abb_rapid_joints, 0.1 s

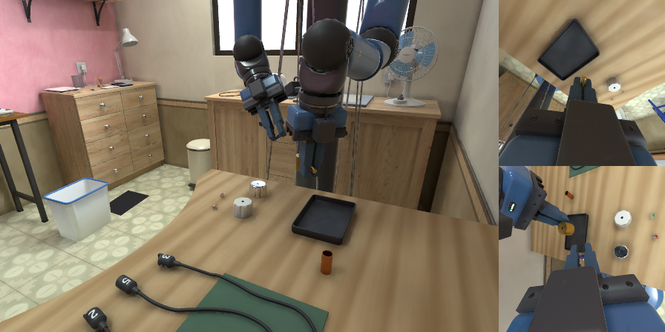R joints -24 -10 114 17 -65 18, 450 9 166, 46 49 -74, 19 -87 -45, 13. L joints -11 21 78 7 -105 47, 529 103 124, -13 -9 -99, 57 -82 0, 8. Torso joints 772. Camera 1061 211 348, -85 -37 -38, -40 92 -2
T_ROB_R: MoveAbsJ [-23.5,-9.8,113.7,16.9,-65.3,17.5], vmax, fine, tool0;
T_ROB_R: g_MoveTo 13.5;
T_ROB_L: MoveAbsJ [-11.0,21.3,77.7,6.6,-105.1,47.2], vmax, fine, tool0;
T_ROB_L: g_MoveTo 7.9;
Set_torso [772.4];

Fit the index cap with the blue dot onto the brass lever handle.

T_ROB_R: MoveAbsJ [-24.6,-10.0,109.8,22.0,-53.0,-4.3], vmax, fine, tool0;
T_ROB_R: g_MoveTo 11.9;
T_ROB_L: MoveAbsJ [-11.0,21.4,77.6,6.7,-105.1,47.2], vmax, fine, tool0;
T_ROB_L: g_MoveTo 0.2;
